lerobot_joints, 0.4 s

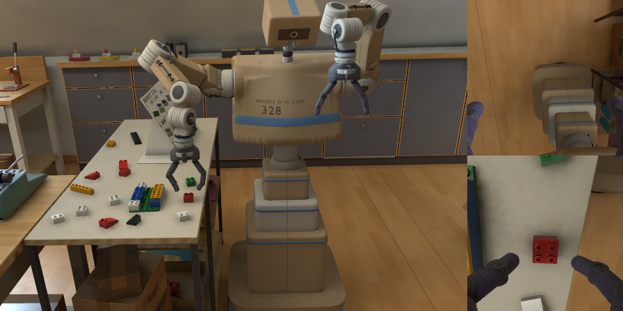R joints -46 141 36 106 -57 22 55, 401 -356 50, 0 1 -100, -8 100 1, 55, tips 0 -36 146, 0 36 147. L joints 155 -1 -128 77 -73 67 -114, 389 129 292, 0 0 -100, 0 -100 0, 126, tips 0 75 146, 0 -74 147. Torso joints 374. Base. Camera 1656 -171 666, -93 -2 -38, -1 100 -3
{"right_j1.pos": -46.1, "right_j2.pos": 141.1, "right_j3.pos": 36.2, "right_j4.pos": 105.6, "right_j5.pos": -56.9, "right_j6.pos": 22.4, "right_j7.pos": 54.5, "right_grip.pos": 43, "right_thumb_x.pos": 0.0, "right_thumb_y.pos": -35.5, "right_thumb_z.pos": 145.8, "right_index_x.pos": 0.0, "right_index_y.pos": 35.7, "right_index_z.pos": 146.5, "left_j1.pos": 154.9, "left_j2.pos": -1.2, "left_j3.pos": -128.3, "left_j4.pos": 77.2, "left_j5.pos": -73.1, "left_j6.pos": 67.2, "left_j7.pos": -113.6, "left_grip.pos": 100, "left_thumb_x.pos": 0.0, "left_thumb_y.pos": 74.6, "left_thumb_z.pos": 146.0, "left_index_x.pos": 0.0, "left_index_y.pos": -74.0, "left_index_z.pos": 146.6, "t1.pos": 373.8, "forward.pos": 0.0, "left.pos": 0.0, "turn_left.pos": 0.0}

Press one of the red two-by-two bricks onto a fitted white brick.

{"right_j1.pos": -48.7, "right_j2.pos": 141.2, "right_j3.pos": 35.9, "right_j4.pos": 105.2, "right_j5.pos": -55.3, "right_j6.pos": 20.4, "right_j7.pos": 54.7, "right_grip.pos": 35, "right_thumb_x.pos": 0.0, "right_thumb_y.pos": -30.5, "right_thumb_z.pos": 145.8, "right_index_x.pos": 0.0, "right_index_y.pos": 30.6, "right_index_z.pos": 146.5, "left_j1.pos": 154.9, "left_j2.pos": -1.2, "left_j3.pos": -128.3, "left_j4.pos": 77.2, "left_j5.pos": -73.1, "left_j6.pos": 67.3, "left_j7.pos": -113.6, "left_grip.pos": 100, "left_thumb_x.pos": 0.0, "left_thumb_y.pos": 74.6, "left_thumb_z.pos": 146.0, "left_index_x.pos": 0.0, "left_index_y.pos": -74.0, "left_index_z.pos": 146.6, "t1.pos": 373.8, "forward.pos": -0.1, "left.pos": -0.2, "turn_left.pos": 0.0}
